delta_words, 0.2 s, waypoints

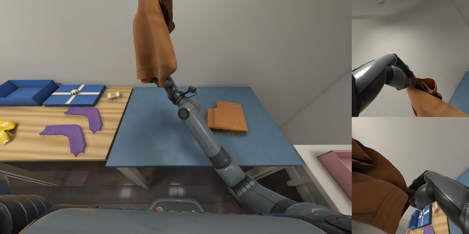R -109 268 447, -93 -38 -1, -1 0 100, 0, tips 18 44 120, 24 57 124, 6 55 123, -13 51 121. L -56 -31 420, 28 82 50, -40 57 -71, 0, tips 15 -39 125, 24 -50 125, 6 -52 126, -13 -48 121. Base. Head 2 50. Camera 1301, 0 77 64, 100 0 0

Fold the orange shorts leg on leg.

R right 0t503524488i498481492m500492496r500500500 L right 0t508461480i498522489m500512493r500500499 B500500500
